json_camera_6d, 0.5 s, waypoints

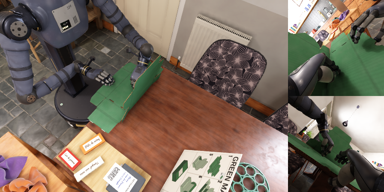R -203 -77 1049, 67 68 29, 55 -19 -82, 60, tips 15 9 125, 21 84 126, 4 84 125, -13 85 122, -28 87 109. L -53 -53 1038, -7 71 70, 40 -63 67, 0, tips 13 -47 122, 22 -49 125, 4 -49 124, -13 -51 121, -27 -53 109. Base. Camera 1612, 6 -54 -84
{"right": {"position": [-0.203, -0.077, 1.049], "rotation": [0.497, -0.711, 0.497, 0.546, -0.189, -0.816], "gripper": 0.060, "thumb": [0.015, 0.009, 0.125], "index": [0.021, 0.084, 0.126], "middle": [0.004, 0.084, 0.125], "ring": [-0.013, 0.085, 0.122], "little": [-0.028, 0.087, 0.109]}, "left": {"position": [-0.053, -0.053, 1.038], "rotation": [-0.915, -0.326, 0.239, 0.398, -0.626, 0.671], "gripper": 0.000, "thumb": [0.013, -0.047, 0.122], "index": [0.022, -0.049, 0.125], "middle": [0.004, -0.049, 0.124], "ring": [-0.013, -0.051, 0.121], "little": [-0.027, -0.053, 0.109]}, "base": [0.000, 0.000, 0.000]}

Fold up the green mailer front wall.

{"right": {"position": [-0.199, -0.073, 1.050], "rotation": [0.497, -0.712, 0.497, 0.548, -0.187, -0.815], "gripper": 0.060, "thumb": [0.015, 0.009, 0.125], "index": [0.021, 0.084, 0.126], "middle": [0.004, 0.084, 0.125], "ring": [-0.013, 0.084, 0.122], "little": [-0.028, 0.087, 0.109]}, "left": {"position": [-0.054, -0.043, 1.059], "rotation": [-0.914, -0.334, 0.229, 0.399, -0.645, 0.652], "gripper": 0.000, "thumb": [0.019, -0.072, 0.108], "index": [0.019, -0.032, 0.116], "middle": [0.005, -0.041, 0.120], "ring": [-0.013, -0.051, 0.122], "little": [-0.027, -0.054, 0.109]}, "base": [0.000, 0.000, 0.000]}
